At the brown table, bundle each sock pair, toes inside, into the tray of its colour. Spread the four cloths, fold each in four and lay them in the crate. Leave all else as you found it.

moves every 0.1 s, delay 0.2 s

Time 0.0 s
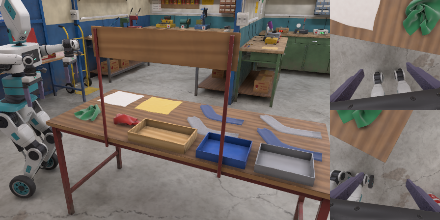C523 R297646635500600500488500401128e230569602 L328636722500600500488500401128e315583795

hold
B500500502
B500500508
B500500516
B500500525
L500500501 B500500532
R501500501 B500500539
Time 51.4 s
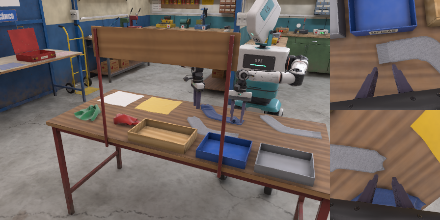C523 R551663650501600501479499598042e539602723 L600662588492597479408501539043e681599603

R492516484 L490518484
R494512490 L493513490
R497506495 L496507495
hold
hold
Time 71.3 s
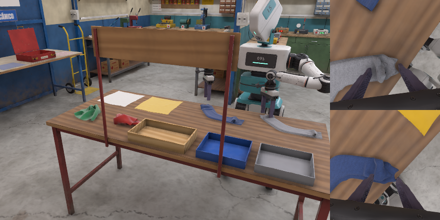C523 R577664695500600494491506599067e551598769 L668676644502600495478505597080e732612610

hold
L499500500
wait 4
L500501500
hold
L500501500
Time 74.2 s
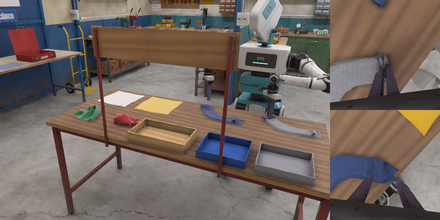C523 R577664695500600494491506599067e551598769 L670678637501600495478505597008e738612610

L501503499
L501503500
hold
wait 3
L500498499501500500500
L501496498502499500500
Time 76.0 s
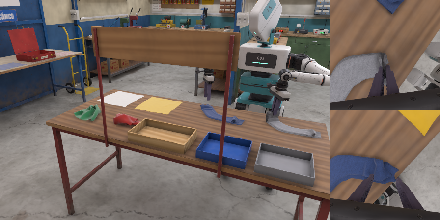C523 R577664695500600494491506599067e551598769 L673667629494599513473486595008e751607612

L506496485510497504500
L506497484511497504500
L506498485512496504500
L506499485511496504500
L505502485510497504500
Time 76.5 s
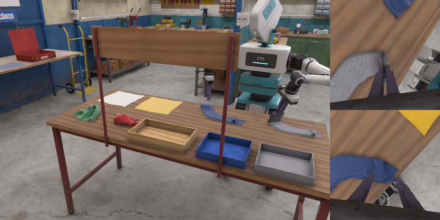C523 R577664695500600494491506599067e551598769 L676664620486594532470465589008e758607614

L505504486511497504500
L506506486511497504500
L505508486510497504500
L504509487509497504500
L505510489509497503500
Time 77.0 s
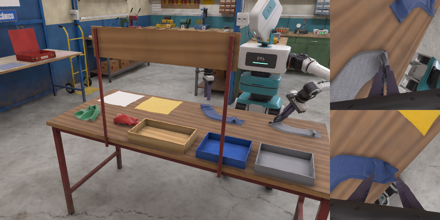C523 R577664695500600494491506599067e551598769 L679665612476583551468444576008e760610616

L505512489508497503500
L504513489507498502500
L504512490504499501500
L503511491
L503508493500500500500
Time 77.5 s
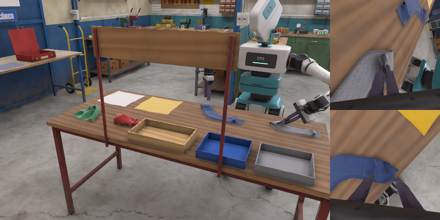C523 R577664695500600494491506599067e551598769 L681671605469572562468430564008e756615615

L502506495
hold
L500501499
hold
hold
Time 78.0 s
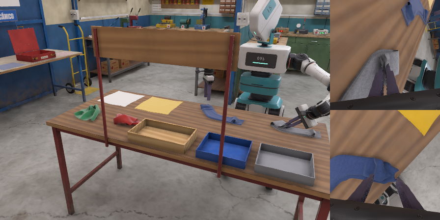C523 R577664695500600494491506599067e551598769 L682675602468571563468429563008e753616615

hold
L499499501500500500513
L499498502500500500516
L499497502
L499497502501500500519
L499498502
L499498501500500500500
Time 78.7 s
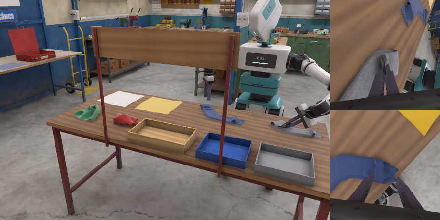C523 R577664695500600494491506599067e551598769 L682674603469571563468430563016e754616615

L501497497
L504497492
L506496486e494493496
L508494481
L510493481499499499500
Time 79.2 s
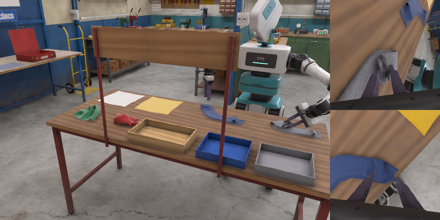C523 R577664695500600494491506599067e551598769 L683672601469571563468429563027e753616615

L512493485498498498505
L513493488495495495500
L513494490493492492510
L513493493492491491500
L512493494491491490511
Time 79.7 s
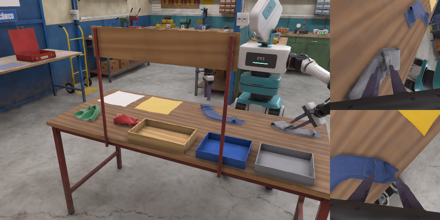C523 R577664695500600494491506599067e551598769 L688669592469574559463433564027e753612613

L511493494491491490500
L511494494492491491505
L512495494492491491500
L513496494491491491505
L514497494491491491500
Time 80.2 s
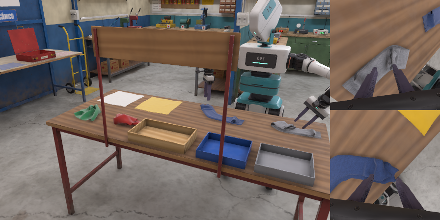C523 R577664695500600494491506599067e551598769 L695665589475588541441453565046e763606616

L515499494492491491506
L516500494492490491500
L517501495491490492506
L519501496491490492500
L520501496492490492505
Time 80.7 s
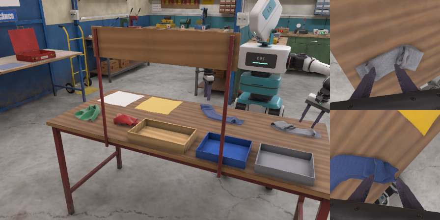C523 R577664695500600494491506599067e551598769 L703664585485597521423475559057e770602620

L518500496493492493500
L516500497493493493500
L513500498495494495500
L509500498497496497500
L505500499498498498500
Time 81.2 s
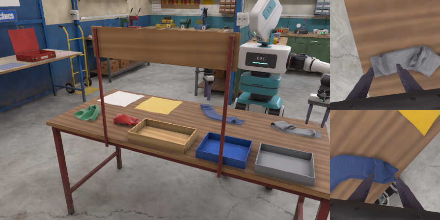C523 R577664695500600494491506599067e551598769 L713664583497600503412496547068e776600624

hold
hold
hold
R500503500 L501503500501500501500
R500506501500501499503 L503506499501500501496
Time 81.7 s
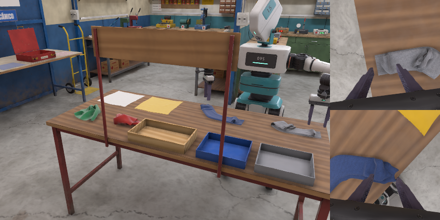C523 R577664695500600494491506599067e551598769 L715664582500600500410500543068e777600625

R501510503 L505510499501500502500
R501513503500500500500 L505513499501501503492
R501516502 L504516499502501503500
R500518501 L502518499502500503500
R500517501 L501517500
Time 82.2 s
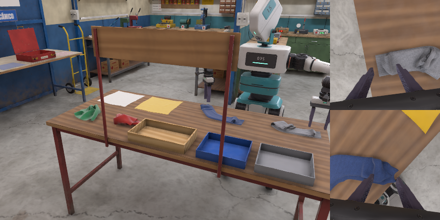C523 R577668695501600494492506599067e551598770 L717668582497600502410497544068e779601626

R500514500 L501515500
R500511500 L500511500
R500508500 L499508500
R500504500 L500504500
R500501500
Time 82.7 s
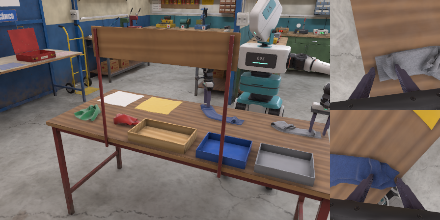C523 R577677696501600495492505599070e551600770 L718677582494600504410493544060e779603627

hold
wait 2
R500501500 L500501500
L500502500
R500501500
R500501500 L500501500
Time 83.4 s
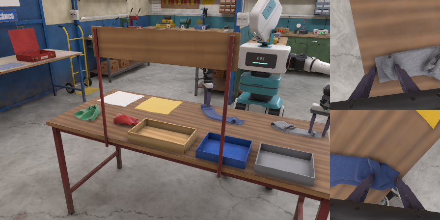C523 R577678696500600494492506599070e551600770 L718678582494600503410493544060e779603627

R500502500 L500502500
R500501499500500500490 L499502501500500500492
R501500497 L497501501
R501500495500500500481 L496501502500500500484
R500500494 L496501502
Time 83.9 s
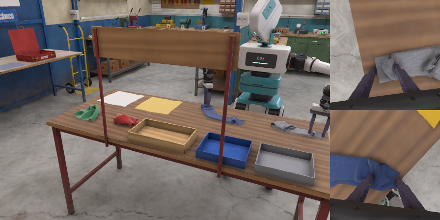C523 R577678696500600494492506599070e551600769 L717679582494600503410493544060e779603627

R500500495500500500471 L497501502500500499491
R500500495 L496501502
R500501495500500500490 L497501502500500500490
R501501495 L496501502500500500490
R501501495500500500490 L497502502500500500492
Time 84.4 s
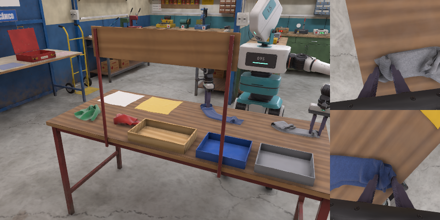C523 R577678693501600494492506599032e550601767 L715678583494600503410494544027e778603626

R500501495 L496502502
R500501495500500500490 L496503502500500500492
R500502495 L496503502
R500502495501500500494 L496502502501500499494
R501501494500500500495 L495503503501500499494
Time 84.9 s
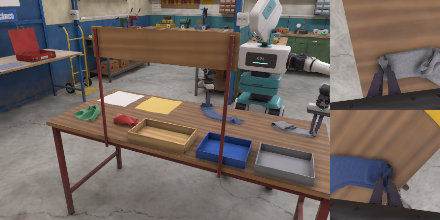C523 R577678690501600494492506599011e550602764 L713678584494600503410493544012e778604626

R501502495 L496503502500500500500
R500502498500500500500
hold
hold
hold
hold
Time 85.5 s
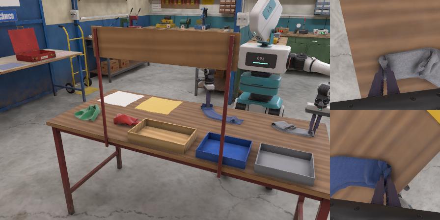C523 R578678688501600494492506599006e549603761 L712678585494600503410494544009e777604625

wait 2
L499499500500500499500
L499496501
L498492502499501498500
L496487502498501497500
L494484503498501496500
L493484503498500496500
L492485504498500495500
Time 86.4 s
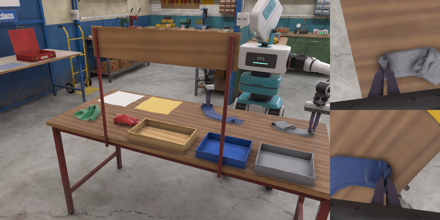C523 R578678688500600495492505599006e549603761 L711675585498600501410497544009e776603624

L492486504498501494500
L490486505497501494500
L489486505496501493500
L488487506496501492500
L487490507496501492500
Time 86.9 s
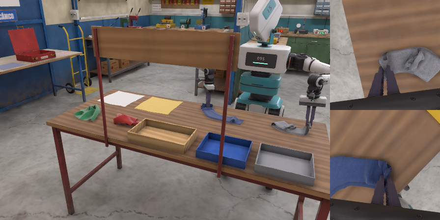C523 R578678688501600495492505599006e549603761 L707666588507600496411508545009e770603620

L487492507496501492500
L486494507496501491500e476495488
L485495507495501491500e473490488
R500503500 L485496507495501491500e470486488
L485497507495501491500e469487490
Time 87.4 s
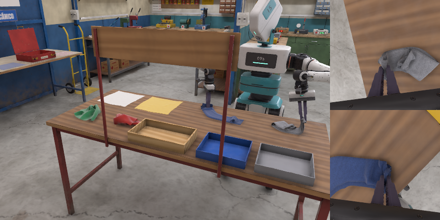C523 R578678688500600495492505599006e549603761 L700661591522597488415525545009e758601614

L486497507496501490500e468489491
L485501508496501491500e467488492
R500502500 L485503508495501491500e466489495
L485504507495501491500e464488497
Re500502500 L486506507496501491500e463490499
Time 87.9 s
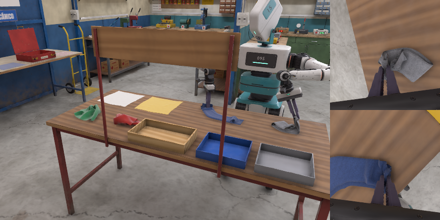C523 R578678688500600494492506599006e549603761 L692660596538590478422544544008e740595608

L487507507496501492500e466493500
L487508506496502492500e466492502
L489512506496501492500e466494504
L489512505496501493500e466494506
L489512506496501494500e468495507
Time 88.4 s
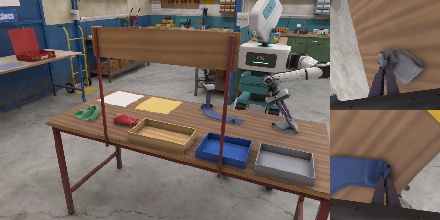C523 R577678688500600494492506599006e549602761 L684663600552580469432560541008e720590608

L489511506497501494500e469499508
L488510506e474498508
L488508505500500499500e483498506
L491505504
L494504504
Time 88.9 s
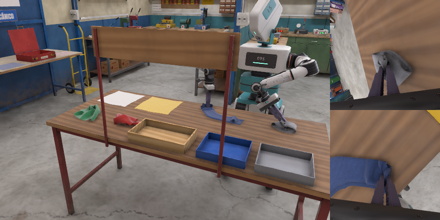C523 R577678688500600494492506599006e549603761 L678669603560571464440570537008e703588613

hold
L499501500
hold
hold
hold
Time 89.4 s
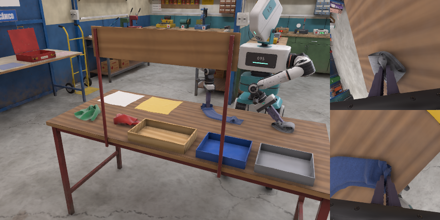C523 R577678688500600494492506599006e549603761 L675671604560571464439570537008e700588614

hold
L499500500
L498500501e494494503
L497500502e492492504
L496500502e492494504
L496501502
L496501502
L496501502
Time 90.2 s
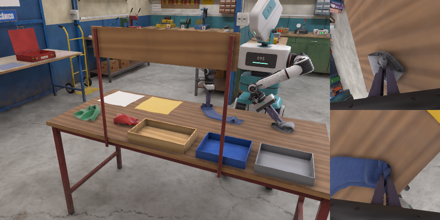C523 R577678688500600494492506599006e549603761 L674671605560571464439570537008e697586615

hold
L499500501
hold
hold
hold
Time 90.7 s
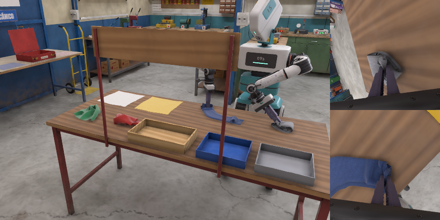C523 R577678688500600494492506599006e549603761 L673671606560571464439570537008e696586616

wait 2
L501499499499500500513
L501498498499500500515
L502498498
L502498499500500499518
L502498499
L501498499
